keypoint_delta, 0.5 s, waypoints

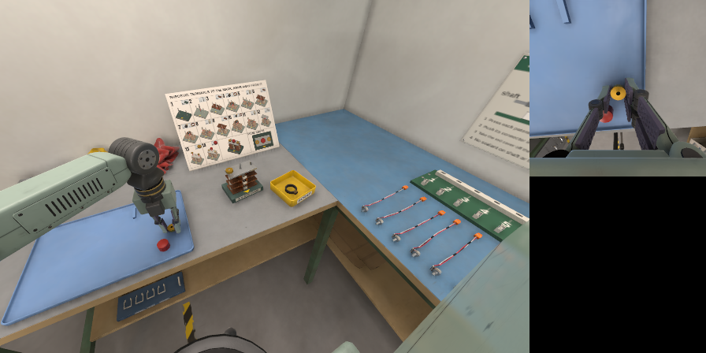R -274 487 347, 0 100 0, 94 0 33, 22. Base. Camera 1318, 0 65 76, 100 0 0

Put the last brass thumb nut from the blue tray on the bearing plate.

R546433540517501495483501505 B500500500
